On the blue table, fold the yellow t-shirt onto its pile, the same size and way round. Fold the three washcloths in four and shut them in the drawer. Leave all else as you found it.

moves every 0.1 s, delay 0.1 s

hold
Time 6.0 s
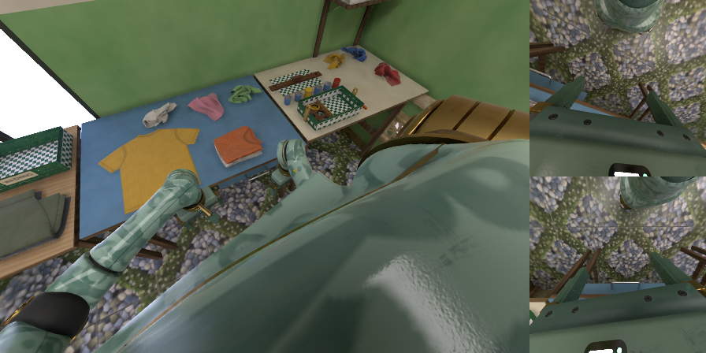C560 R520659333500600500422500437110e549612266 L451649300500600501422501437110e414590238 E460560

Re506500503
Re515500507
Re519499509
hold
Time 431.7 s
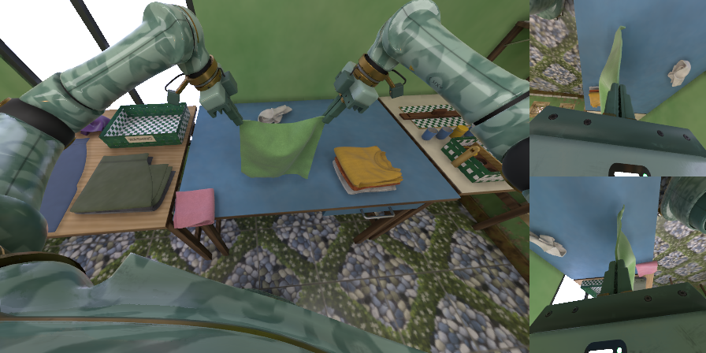C554 R538574360461591510509514401003e590541291 L479573353537591519486486598002e398548311 E513554

hold
hold
hold
hold
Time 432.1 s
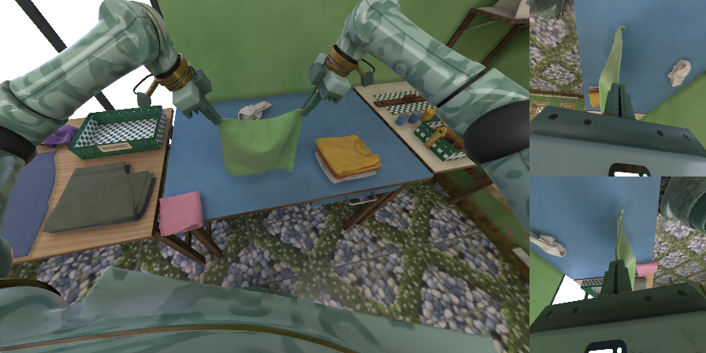C555 R528574362460591506517514402003e586540298 L470573351536591521478486597002e392548303 E509554

hold
R502499493499500500500 L501499493499500500500
R503499486498500500500 L502499486498500500500
R505498477496500500500 L503500478497501500500
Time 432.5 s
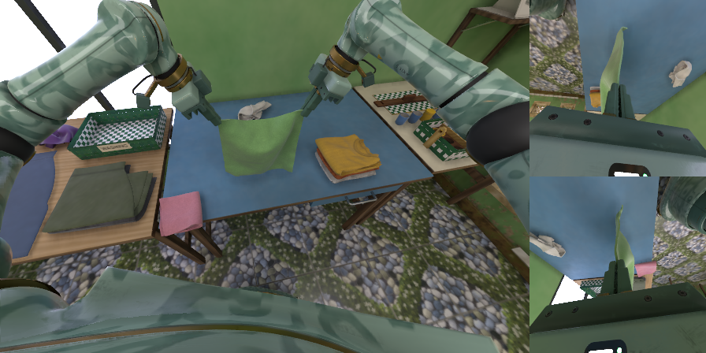C555 R528574360460592506517513402003e587540297 L470573349536591520478487597002e392548303 E509554

R506498472495499499500 L504500472495501499500
R507499470494499499500 L505500469494501499500
R507499469493499499500 L505500469494502499500
R507499468492498499500 L506501469493502499500
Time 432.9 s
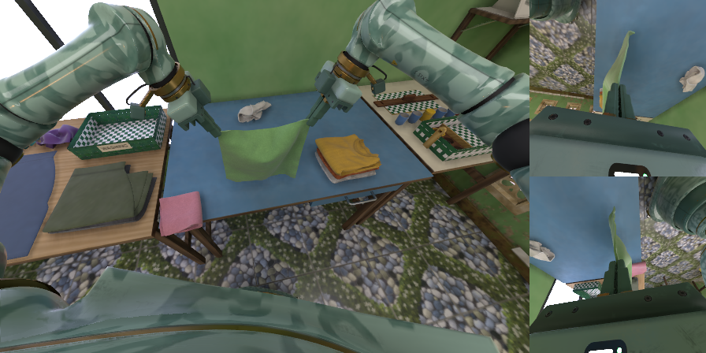C555 R531573349461592499518507402003e595541294 L472573337537592514479494598002e390547301 E509554

R507499468492498499500 L506501469493501499500
R506501469491498499500 L506502469492501498500
R506503469490498499500 L506504469491502497500
R506506469490498499500 L506507470491502497500
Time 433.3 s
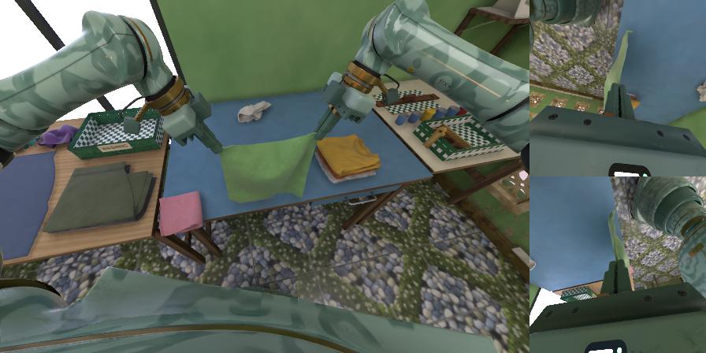C555 R534574336462592488520495402003e601540290 L475574324539592503481505598002e388546300 E509554

R506508470490498499500 L506509472492502497500
R505513474491498500500 L505513475492502498500
R504518480493499500500 L503518481494502498500
R502524489 L502523489497501499500
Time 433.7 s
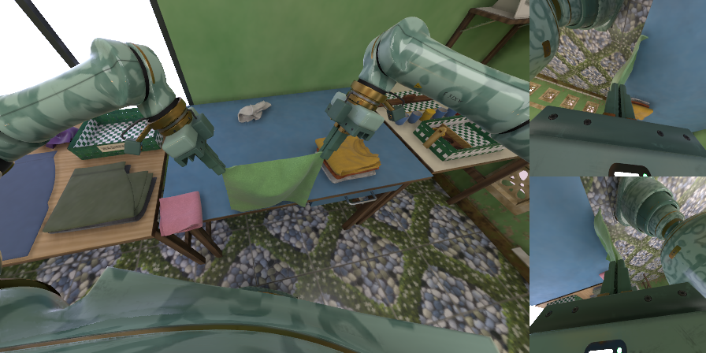C555 R536579324463590476522483404003e606541287 L477580312542590491485517597002e386548298 E509554

R500527497 L500526497
R499526504 L499526504
R498522510 L497522510
R496515518502500500500 L496515518502499500500
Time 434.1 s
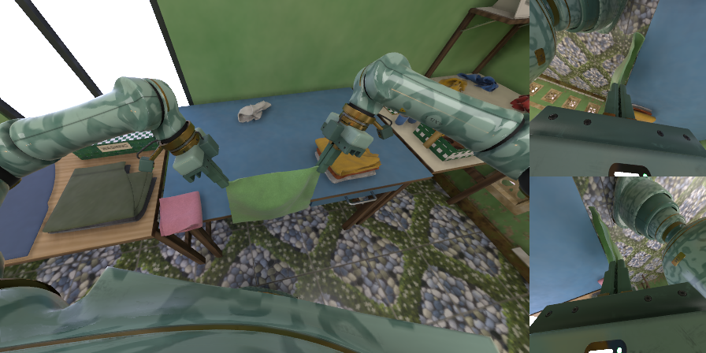C555 R536590324464589474523481404003e606548286 L477591312543590489485519597002e385554296 E509554

R494509525503500500500 L495509525503499500500
R494508528504501501500 L494508527504499501500
R495510528505501501500 L494510527504499501500
R495513526505501501500 L495513526505499501500
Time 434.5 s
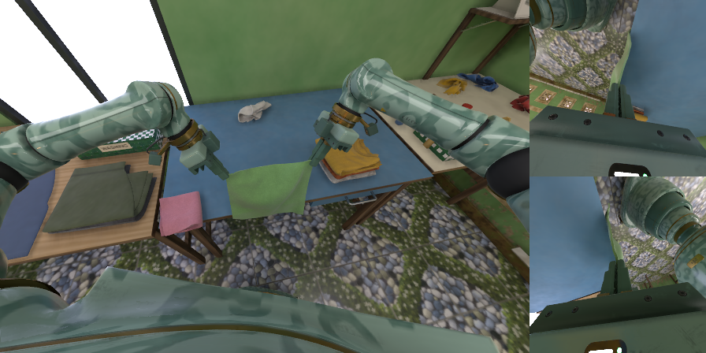C555 R534595335463590477522485404003e600551289 L475596323543590493484515598002e386557295 E509554

R494515525506502501500 L495515525506499501500
R494517524507502501500 L495517524506498501500
R495517523507502501500 L495518522507498501500
R496517524507502501500 L495518522507499502500
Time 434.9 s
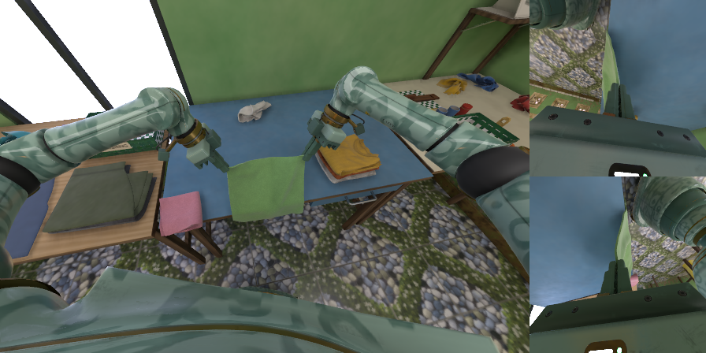C555 R531603345461591485521493402003e593556292 L473603334541591501482507598002e388560296 E509554

R495518524507502501500 L495518523507499502500
R495517524508502501500 L495517523506498501500
R495517524508501501500 L494517523506498501500
R495516524507501501500 L495516524506498501500
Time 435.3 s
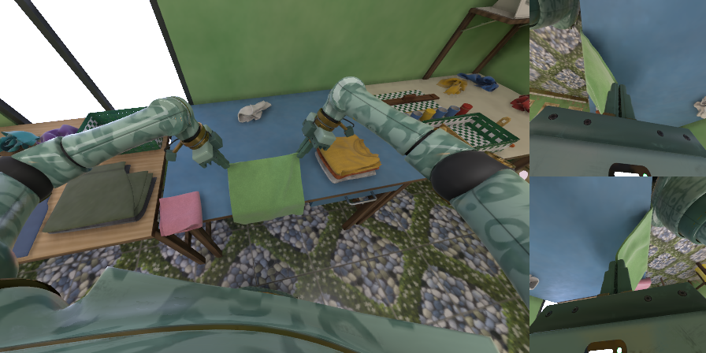C555 R530611356460591494519502402003e586560294 L470611344539591510480498598002e390564296 E509554

R495517525506502501500 L495517524506499501500
R495517525507502501500 L495517523506499501500
R495516524507502501500 L496516522506498501500
R496511518505502501500 L497512516505499501500
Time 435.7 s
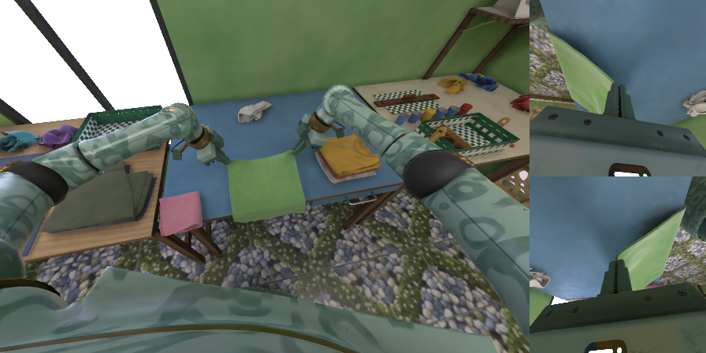C555 R527618366458591502517510402003e575562296 L468619355538591518479490597002e393568296 E509554

R497506512504501501500 L498507510504499501500
R499502506 L499502505502499500500
R500500502
hold
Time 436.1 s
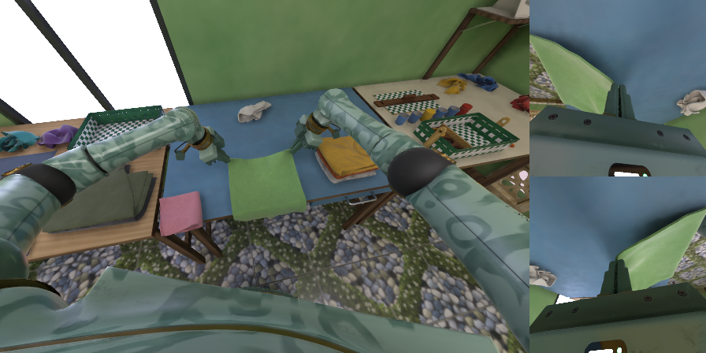C555 R526621370457590506516514402003e568562297 L468622359537590522478486596002e395570297 E509554

hold
hold
hold
hold
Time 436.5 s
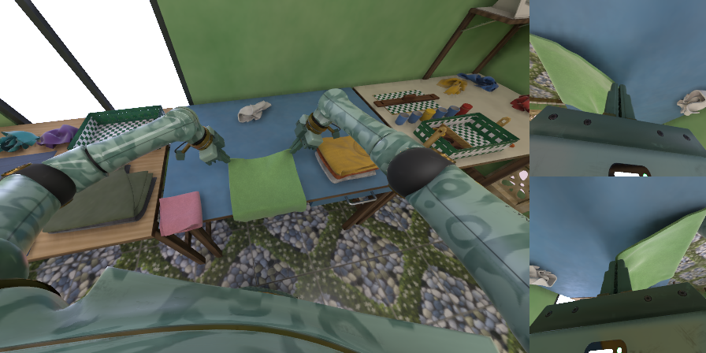C555 R526621371457590506516514402003e568562297 L468622359537590522478486596002e395570297 E509554

hold
hold
hold
hold
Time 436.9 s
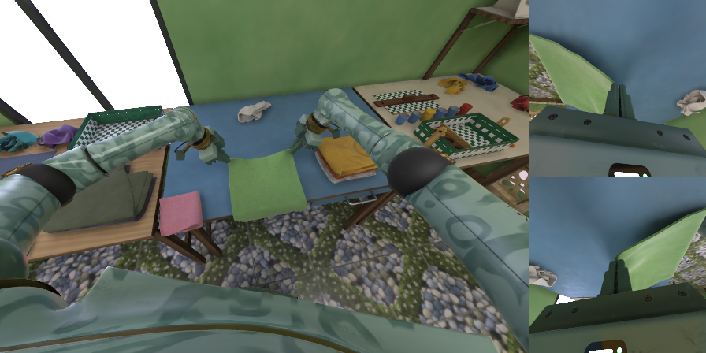C555 R526621371457590506516514402003e568562297 L468622359537590522478486596002e395570297 E509554

hold
hold
hold
hold
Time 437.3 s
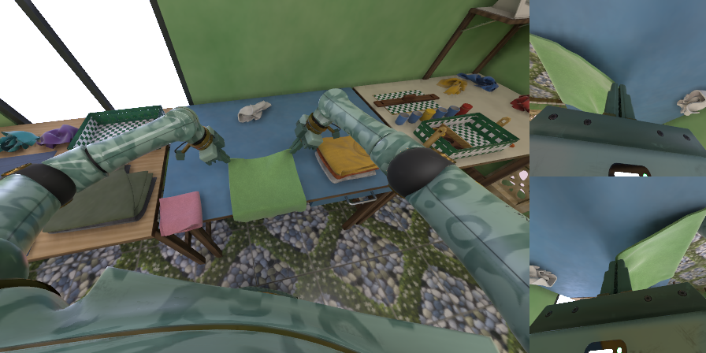C555 R527621371457590506516514402003e568562297 L468622359537590522478486596002e395570297 E509554

hold
hold
hold
hold
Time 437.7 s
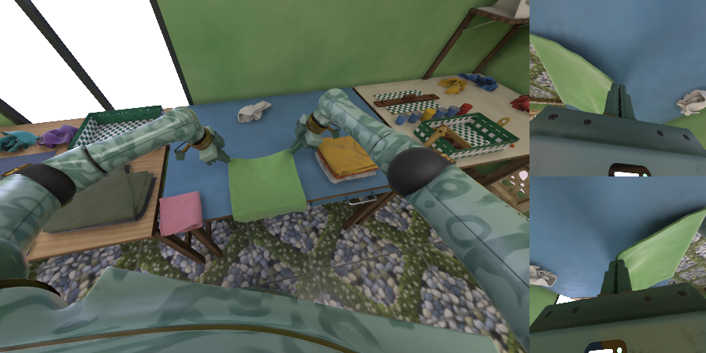C555 R527621371457590506516514402003e568562297 L468622359537590522478486596002e395570297 E509554

R500500500501500500500 L499500500
R500501503503501500500 L499502503502500501500
R499504506505501500500 L499504506504499502500
R498506510507501501500 L498506510507498502500e503508497
R497508513509502501500 L497508513509498503500
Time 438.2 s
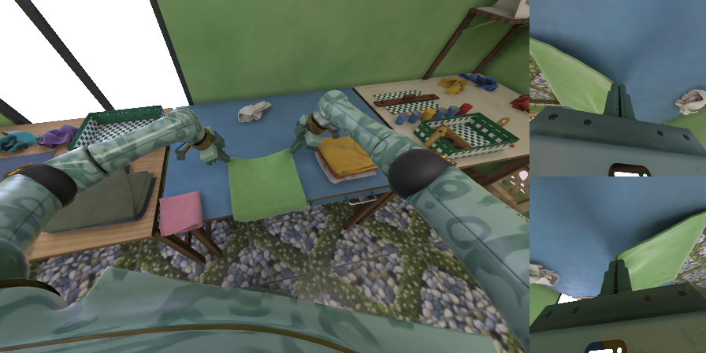C555 R526622372457590510516518403003e568562297 L467623360536590524478483596002e395571297 E509554

R497509514511503501500 L497508514509498503500
R497509514511503501500 L497509514509498503500
R497508514511503501500 L497509515509498503500
R497508514510502501500 L497508514509498503500
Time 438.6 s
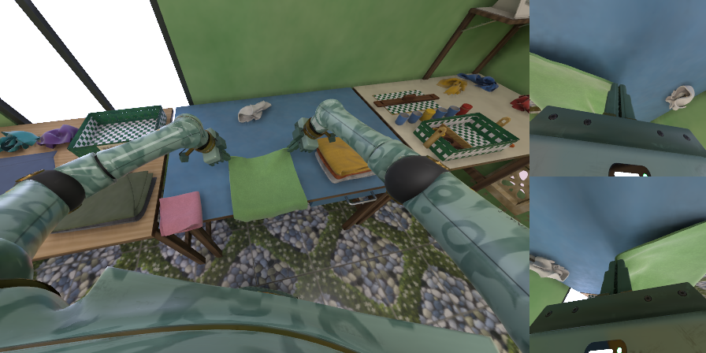C555 R525626378456587523512531406003e568565296 L466627367531588537476470592002e397574296 E509554

R498507511508502500500 L498506510507499502500
R499504507505501500500 L498504506504499501500
R499501503503501500500
hold
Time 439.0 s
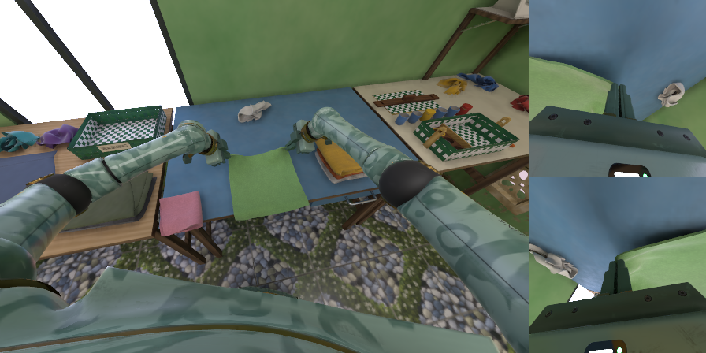C555 R524629383457584534510542410003e566567295 L465630372528585545475461589002e399577295 E509554

hold
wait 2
L500499500
R500499499 L500498499
R501495496498499500500 L501495496499500500500
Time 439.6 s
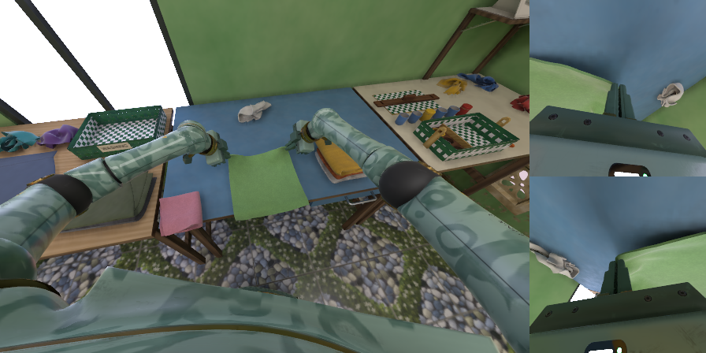C555 R524629383457583535509543410003e566568295 L465630372528585546475461588002e399577295 E509554

R502491492496499500500 L502491491498501500500
R503486487495499499500 L503486486497501500500
R505483482494499498500e524494499 L504483481496501499500
R506484479495498499500e529495496 L505484477497501499500
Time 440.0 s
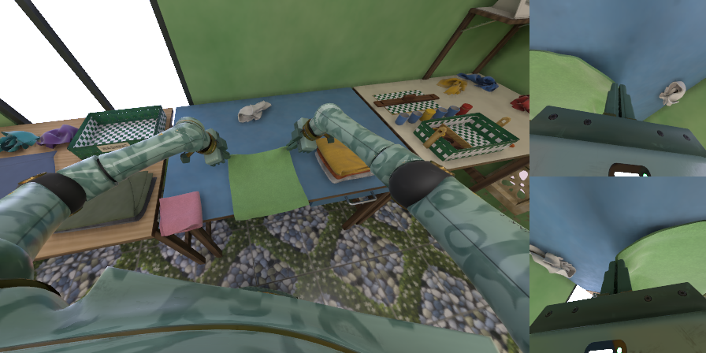C555 R525625379458586529511537408003e571567295 L466625367528586542475464590002e397575295 E509554

R505488477498498500500 L505487475498501500500
R505491475500497500500 L505490474499502501500
R505492475501496499500 L505492473501504502500
R504493474501495499500 L506494472502505502500
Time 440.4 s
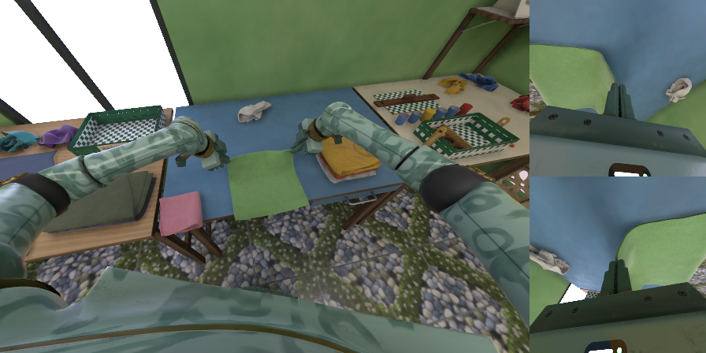C555 R528620369458587527514535407003e585567292 L468620356529587540478465591002e393573293 E509554

R504495474502494499500 L505496473502505503500
R505499475503493499500 L506499473502506503500
R505503475504493499500 L506502473503507503500
R504506475505493498500 L505506474504507504500
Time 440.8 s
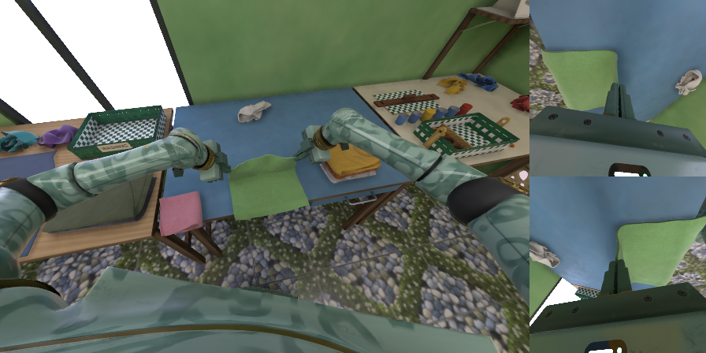C555 R529619358458586527522539411003e595568286 L470619344529587541487461591002e390572290 E509554

R504508476506493498500 L505509475505507504500
R504510478507492498500 L505510476506507504500
R504511478508492499500 L505511476506508505500
R504512478508492498500 L505513476506508506500
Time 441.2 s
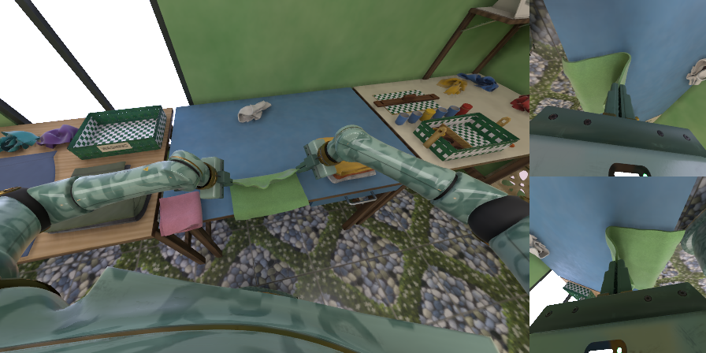C555 R531623348457585531533547418003e603571279 L473623333528585545500453589002e388575286 E509554

R504513479508491497500 L505514477507509506500
R503515481509490497500 L504515478507509506500
R503516481509491497500 L504516479506509506500
R503517482508491497500 L504518480506509506500
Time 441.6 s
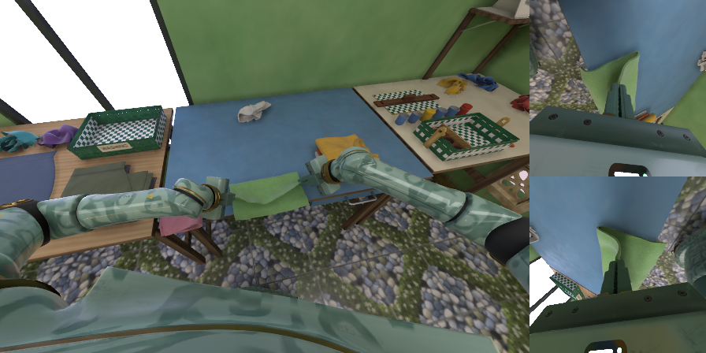C555 R533629340457583536546555430003e609575271 L475629324527583550516446582002e389580282 E509554

R503519483508492497500 L504519481506508506500
R503520484507493498500 L503520482506507506500
R503519485506494498500 L503519483505506505500
R503515489505496498500 L502515488504504503500
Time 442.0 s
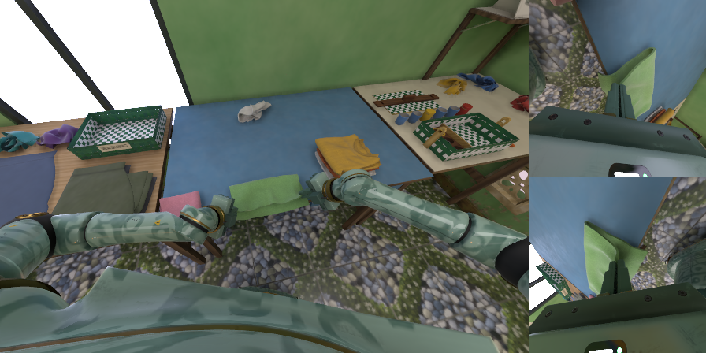C555 R534638333456580540556559442003e612579264 L476638316525580554530441575002e390585278 E509554

R501510493503497499500 L501510493502503502500
L501504496
hold
L500500500
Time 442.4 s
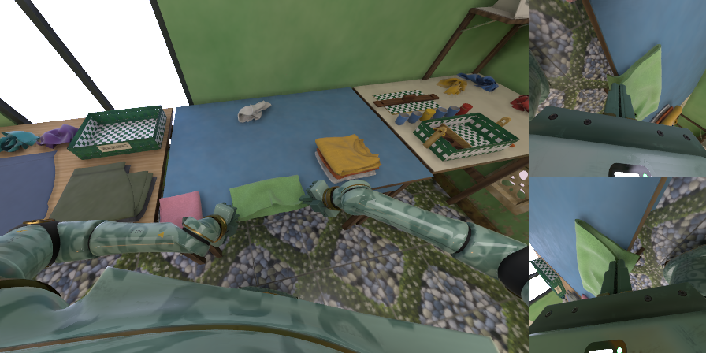C555 R535642330456580541558561446003e612581260 L477642313525580555534439572002e391587276 E509554

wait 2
R501500499 L499500499
R503500498 L499500498
R505500496 L499500496
R506500496 L499500496
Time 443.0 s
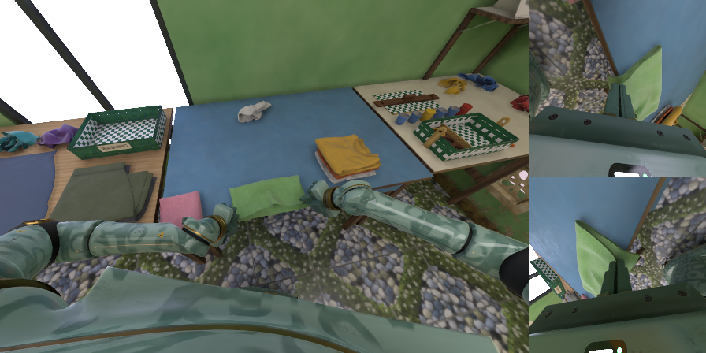C555 R536642330456580541558561446003e613581260 L476642313525580555534439572002e391587276 E509554

R505500497 L499500497
R503500498 L499500498
hold
R500500499
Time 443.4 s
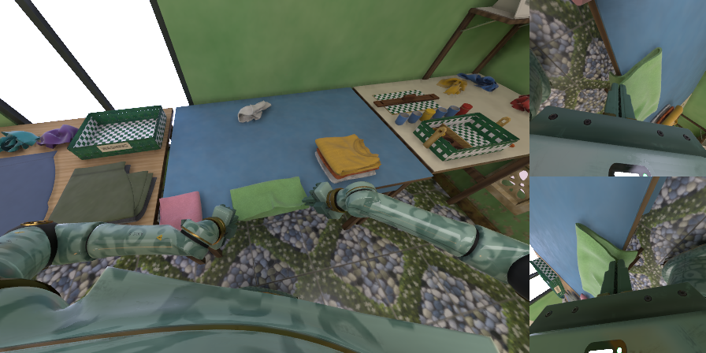C555 R538642329456580541559561446003e614580259 L476642312525580555534440572002e391587275 E509554

hold
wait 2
R502499500 L499498499
R503498500 L499497499
R503497500 L498498499
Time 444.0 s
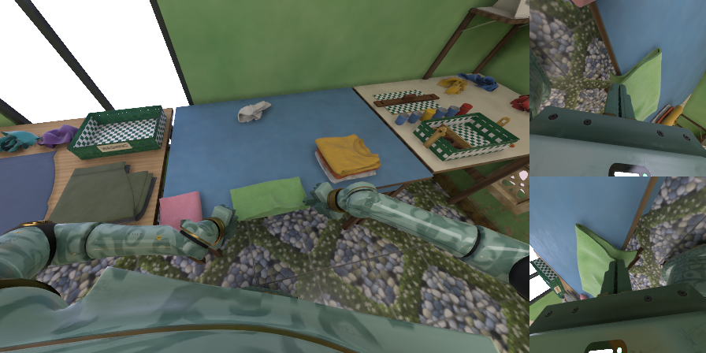C555 R538642329456580541558561446003e615580258 L476642311525580555534439572002e390587275 E509554

R503497500 L498498500
R502498500
hold
hold
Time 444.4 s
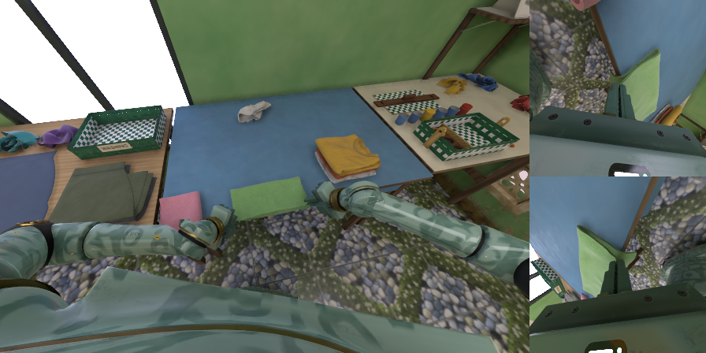C555 R539641329456580541559561446003e615579258 L475641311525580555534440572002e390587275 E509554

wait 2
R500503497 L500502497
R500505496500500500515 L501504496500500500514
R499502499501500500511 L502502499500500500512
R497498502501500500518 L502498503500500500515
R498497502 L501496503
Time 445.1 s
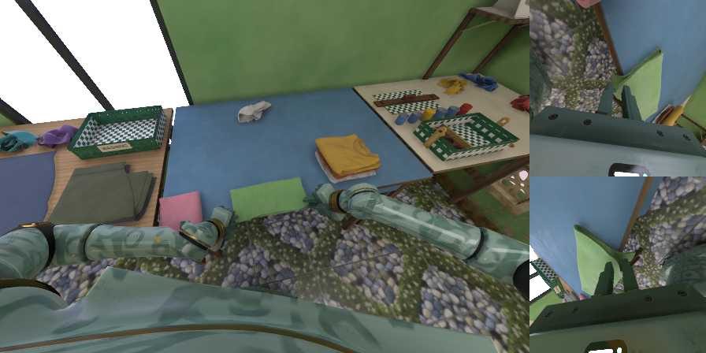C555 R539642328456579542558561446014e615580258 L476642311525580555534440572014e390587274 E509554

R500497500500500500503 L500497500500500500506
R504497496 L498498495
R507498493 L496498491
R510499490 L494498487
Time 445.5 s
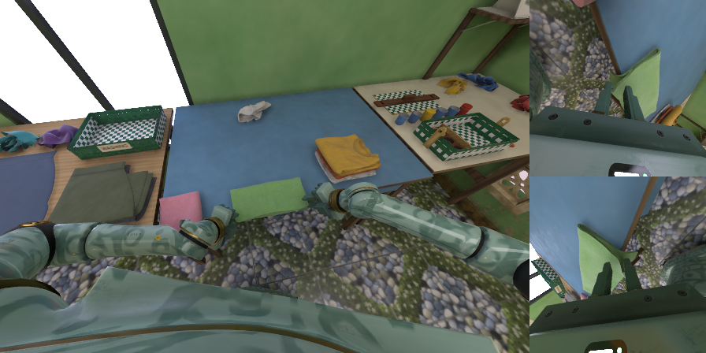C555 R539641328456579542558561446022e616579257 L476641311525580555534440572022e390587274 E509554

R512498488500500500506 L493498485500500500507
R511495489 L494496485
R510494491 L495494487
R506496495 L496496493
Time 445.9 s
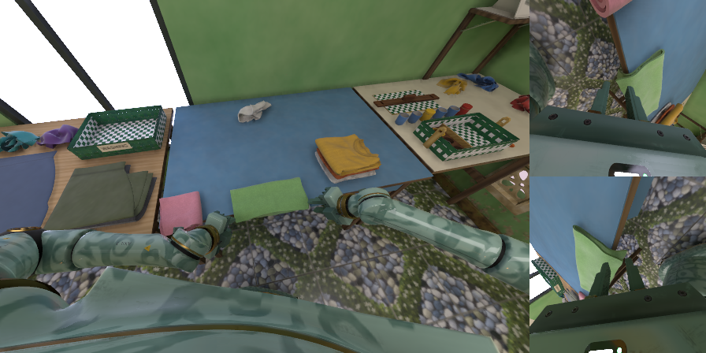C555 R544640323456579542558561447028e620577253 L473640305525580555534440572029e387586271 E509554

hold
hold
hold
R500500498502503500500 L501494500500501501500
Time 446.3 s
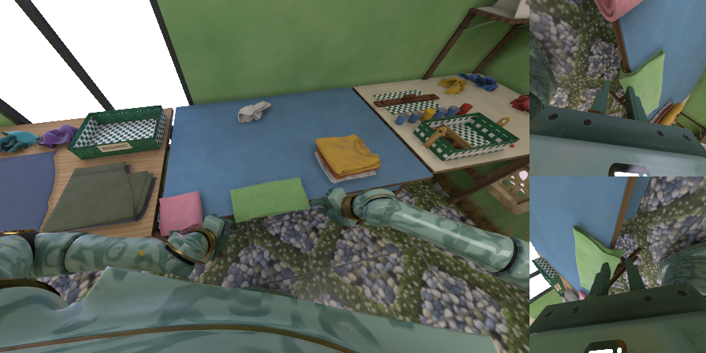C555 R545639322456579542558561446028e621576252 L472639303525580555534440572029e386585270 E509554

R501500496504506501506 L501488502500502502504
R501501495507509502500 L502483505499502503500e503496512
R500501494510511502504 L503480509498503505500
R499502495511512503500 L506481511497505506500
